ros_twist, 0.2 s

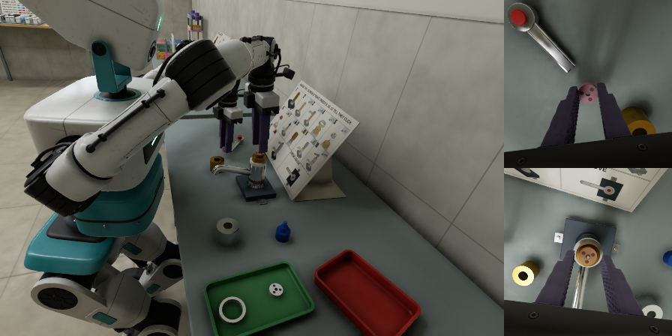R 427 61 164, 9 3 -100, 31 -95 0, 40. L 326 260 42, 0 0 -100, 53 -85 0, 27. Base. Camera 329 -649 530, 10 84 -53, 99 -6 9

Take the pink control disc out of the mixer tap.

right_twist: {linear: {x: 0.000, y: 0.001, z: -0.041}, angular: {x: 0.00, y: 0.00, z: 0.00}}
right_gripper: {position: 0.040}
left_twist: {linear: {x: 0.000, y: 0.000, z: -0.047}, angular: {x: 0.00, y: 0.00, z: 0.00}}
left_gripper: {position: 0.000}
cmd_vel: {linear: {x: 0.000, y: 0.000}, angular: {z: 0.00}}
